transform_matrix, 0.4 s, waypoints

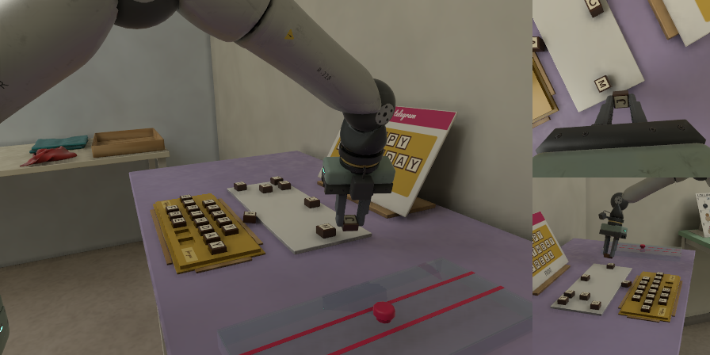R 698 121 56, 10 32 -94, 93 -36 -3, 27. Camera 325 -421 322, 35 90 -27, 93 -38 -4
matrix: 0.346 0.933 0.097 0.698 0.876 -0.359 0.323 0.121 0.336 -0.027 -0.941 0.056; gripper: 0.027

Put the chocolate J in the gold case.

matrix: 0.829 0.555 0.071 0.637 0.524 -0.814 0.253 0.162 0.198 -0.172 -0.965 0.067; gripper: 0.024
